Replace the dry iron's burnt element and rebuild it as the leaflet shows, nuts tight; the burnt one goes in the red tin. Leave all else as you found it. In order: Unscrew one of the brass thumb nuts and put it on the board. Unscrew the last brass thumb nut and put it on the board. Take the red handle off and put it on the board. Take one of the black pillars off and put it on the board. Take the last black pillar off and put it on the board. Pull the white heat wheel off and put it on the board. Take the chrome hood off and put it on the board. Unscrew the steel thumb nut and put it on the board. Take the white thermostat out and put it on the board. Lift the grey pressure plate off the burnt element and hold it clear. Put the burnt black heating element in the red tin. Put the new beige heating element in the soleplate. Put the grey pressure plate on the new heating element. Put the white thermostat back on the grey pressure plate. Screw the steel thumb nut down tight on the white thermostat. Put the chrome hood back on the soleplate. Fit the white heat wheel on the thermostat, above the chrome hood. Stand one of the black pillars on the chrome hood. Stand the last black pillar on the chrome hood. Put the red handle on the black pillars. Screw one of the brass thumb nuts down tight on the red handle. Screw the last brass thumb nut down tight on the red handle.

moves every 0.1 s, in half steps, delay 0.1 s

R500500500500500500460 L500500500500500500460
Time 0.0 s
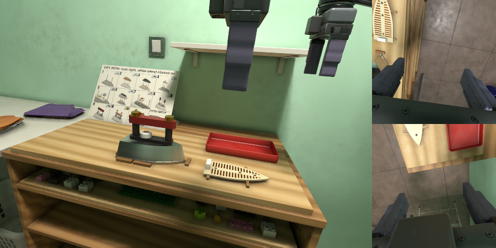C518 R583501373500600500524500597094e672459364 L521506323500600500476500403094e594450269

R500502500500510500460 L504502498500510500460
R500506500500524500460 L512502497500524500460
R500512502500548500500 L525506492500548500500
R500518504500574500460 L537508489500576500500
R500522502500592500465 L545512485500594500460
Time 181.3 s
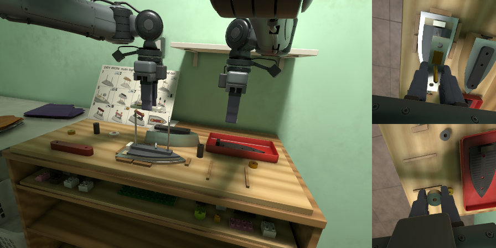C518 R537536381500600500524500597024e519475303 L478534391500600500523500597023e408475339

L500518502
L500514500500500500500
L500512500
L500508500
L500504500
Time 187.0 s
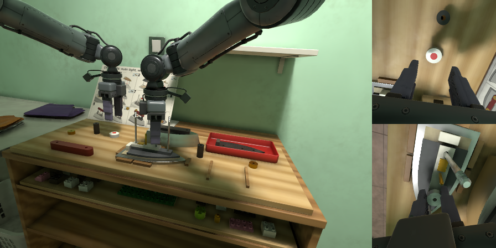C518 R483560390500600500481500598024e535471330 L438554427500600500524500597052e396472356

R500508500
hold
R500502500
hold
hold
R500502500
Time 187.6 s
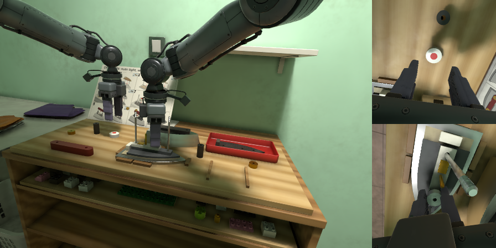C518 R483562390500600500480500598024e535471331 L438554427500600500524500597052e396472356

R500506500500508500500
R500504502500550500500
R500502504500594500500
R500500504500614500500
R502500504500616500500
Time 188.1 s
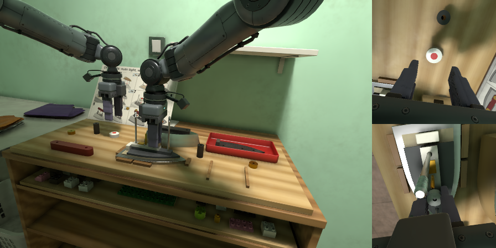C518 R483562390500600500527500596024e532472327 L438555427500600500524500597052e396472356

R502500502500606500500
R502500502500590500511
R502500500500554500500
R500500500500514500500
R500500500500474500500
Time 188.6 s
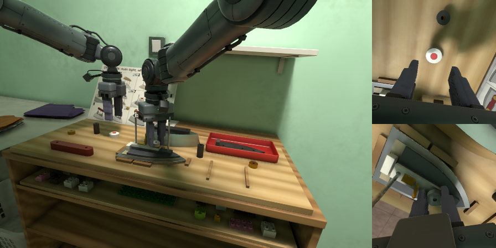C518 R483562391500600500586500551024e525474318 L438554427500600500524500597052e396472356

R498498500500444500500
R500498498500414500500
R498500498500392500500
R498500498500384500500
R498500496500384500500
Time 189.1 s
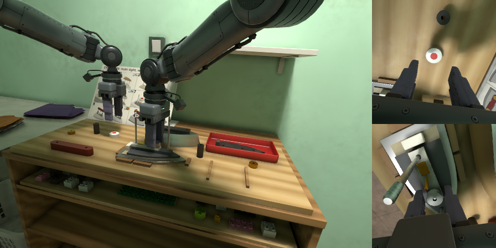C518 R483562390500600501529499596035e530473324 L438554427500600500524500597052e396472356

R500500496498384500500
R502500496498394500465
R502500498500434500500
R500500498500484500500
R498500500498546502500
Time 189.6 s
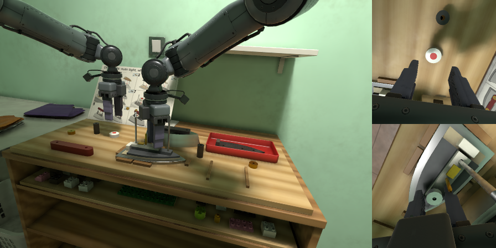C518 R483562390501600501447500585035e538469336 L438554427500600500524500597052e396472356

R496500504500596502500
R498500504500614500500
R500500504500618500500
R500500504500620500500
R502500504500616500500
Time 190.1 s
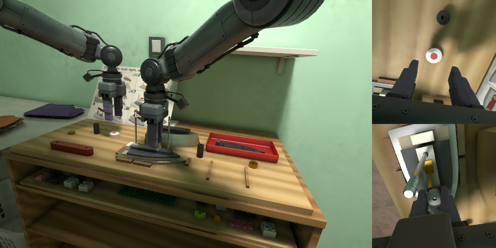C518 R483562390500600500535500594024e532473326 L438554427500600500524500597052e396472356

R502500502500596500500
R502500502500574500511
R500500502500542500500
R500500502500510500500
R500500500500476500500
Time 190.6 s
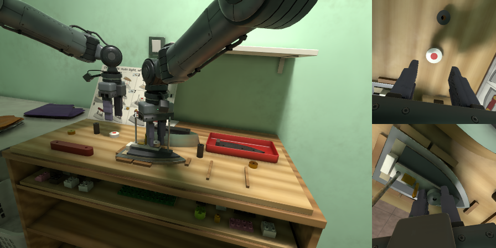C518 R483562391500600500586500552024e525474319 L438555427500600500524500597052e396472356

R498500500500444500500
R498500498500414500500
R498500498500392500500
R498500498500384500500
R500500496500384500500
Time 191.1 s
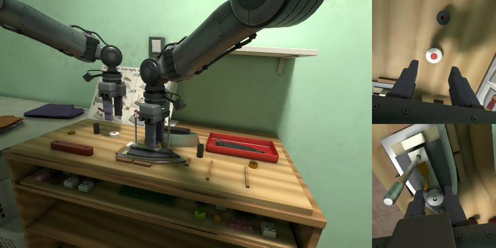C518 R482562390500600501529499596035e530473324 L438554427500600500524500597052e396472356

R500500496498384500500
R502500496498392500465
R500500498500434500500
R500500498500486500500
R498500500498546502500
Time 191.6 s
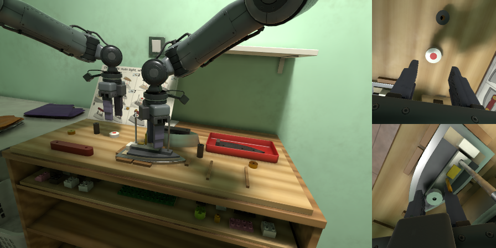C518 R483562390501600501447500585035e538469336 L438554427500600500524500597052e396472356

R498500506500594502500
R500500504500616500500
R500500504500618500500
R502500504500620500500
R502500504500616500500
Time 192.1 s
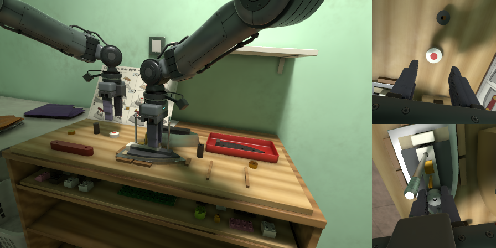C518 R483562390500600500535500594024e532472326 L438554427500600500524500597052e396472356

R502500502500598500500
R502500502500574500511
R502500502500542500500
R500500500500510500500
R498500500500474500500
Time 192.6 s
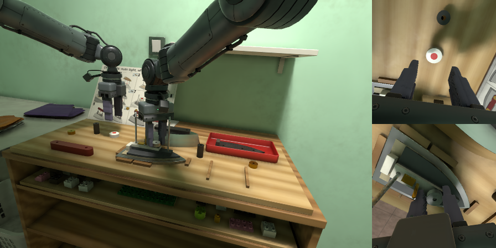C518 R483562391500600500586500551035e525474319 L438555427500600500524500597052e396472356

R498500498500444500500
R500500498500414500500
R498500498500392500500
R498500498500384500500
R500500496500384500500
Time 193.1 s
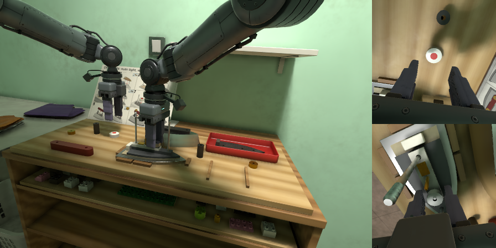C518 R482562390500600501529499596035e531473324 L438554427500600500524500597052e396472356

R500500496498384500500
R500500496498392500465
R500500498500434500500
R502500500500486500500
R498500502498546502500
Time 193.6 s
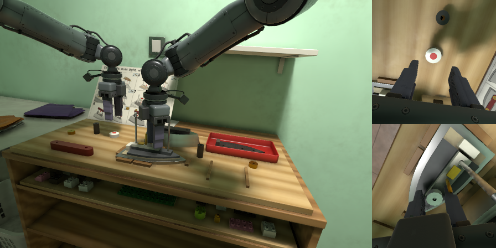C518 R483562390501600501447500585035e538469337 L438554427500600500524500597052e396472356

R496500504500594502500
R498500504500616500500
R498500504500620500500
R500500504500620500500
R500500504500616500500
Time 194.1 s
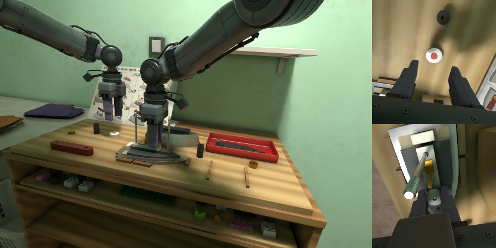C518 R483562390500600500535500594024e532472327 L438555427500600500524500597052e396472356

R500500504500598500500
R500500502500574500511
R500500502500542500500
R500500502500516500500
hold
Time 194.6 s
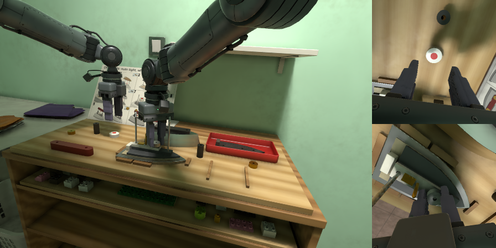C518 R483562391500600500586500552024e526474319 L438555427500600500524500597052e396472356

hold
hold
hold
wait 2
R500500500500474500500
R498500498500442500500
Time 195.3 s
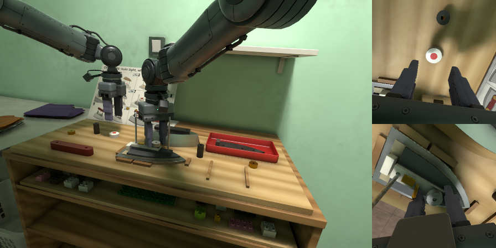C518 R483562391500600500585500553035e525474319 L438554427500600500524500597052e396472356

R498500498500412500500
R498500498500392502500
R500500498500386500500
R500500498500384500500
R498500498500384500500
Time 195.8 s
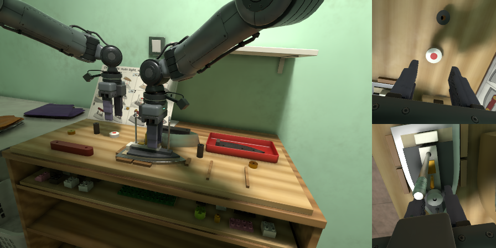C518 R482562390501600501508499600035e533472327 L438554427500600500524500597052e396472356

R500500496498392500465
R502500496498434500500
R500500500500486502500
R498500500500546502500e486514471
R498500502500594500500
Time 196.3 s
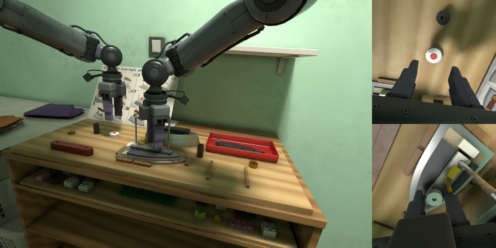C518 R483562390500600501453499588035e538468337 L438554427500600500524500597052e396472356

R498500502500614500500
R500500504500618500500
R500500504500620500500
R502500504500616500500
R502500502500598500500
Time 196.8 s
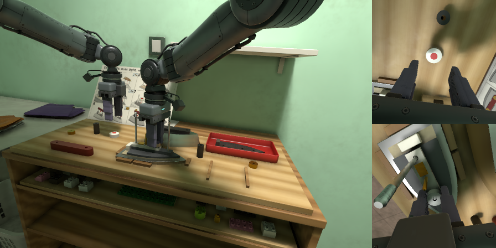C518 R483563391500600500555500584024e530473324 L438554427500600500524500597052e396473356

R502500502500574500511
R500500502500542500500
R500500500500510500500
R500500500500474500500
R498500500500444500500
